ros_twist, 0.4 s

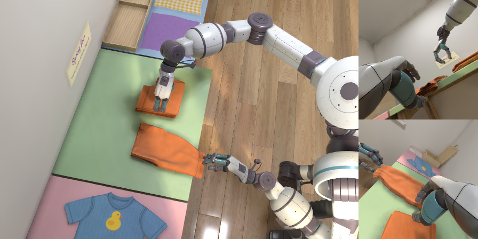R 825 -109 876, 1 5 -100, 18 98 5, 31, tips 21 32 153, 30 84 154, 6 83 154. L 574 85 774, 92 0 -39, -39 -1 -92, 56, tips 21 -20 153, 30 -96 155, 6 -96 154. Base. Camera 654 874 2389, 5 -52 -85, -98 -19 6

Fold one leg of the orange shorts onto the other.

right_twist: {linear: {x: 0.000, y: 0.000, z: 0.000}, angular: {x: 0.00, y: 0.00, z: 0.00}}
right_gripper: {position: 0.030}
right_thumb: {thumb_x: 0.000, thumb_y: 0.000, thumb_z: 0.000}
right_index: {index_x: 0.000, index_y: 0.000, index_z: 0.000}
right_middle: {middle_x: 0.000, middle_y: 0.000, middle_z: 0.000}
left_twist: {linear: {x: 0.007, y: 0.002, z: -0.013}, angular: {x: 0.00, y: 0.00, z: 0.00}}
left_gripper: {position: 0.061}
left_thumb: {thumb_x: 0.000, thumb_y: 0.008, thumb_z: 0.000}
left_index: {index_x: 0.000, index_y: -0.010, index_z: 0.000}
left_middle: {middle_x: 0.000, middle_y: -0.007, middle_z: 0.000}
cmd_vel: {linear: {x: 0.000, y: 0.000}, angular: {z: 0.000}}
